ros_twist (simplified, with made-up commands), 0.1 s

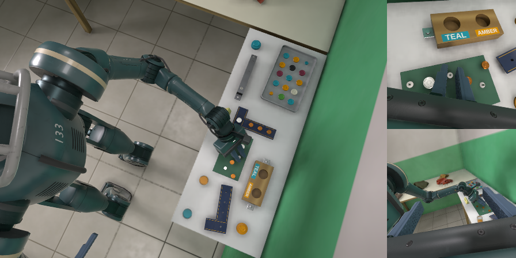R 337 -130 1173, 13 99 -8, 99 -13 -3, 110. L 556 243 825, 59 -28 -75, -42 -91 1, 16. Base. Camera 448 52 1847, -8 21 -97, 92 38 0

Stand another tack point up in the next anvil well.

right_twist: {linear: {x: 0.000, y: 0.000, z: 0.000}, angular: {x: 0.00, y: 0.00, z: 0.00}}
right_gripper: {position: 0.110}
left_twist: {linear: {x: 0.000, y: 0.000, z: 0.000}, angular: {x: 0.00, y: 0.00, z: -0.04}}
left_gripper: {position: 0.000}
cmd_vel: {linear: {x: 0.000, y: 0.000}, angular: {z: 0.00}}
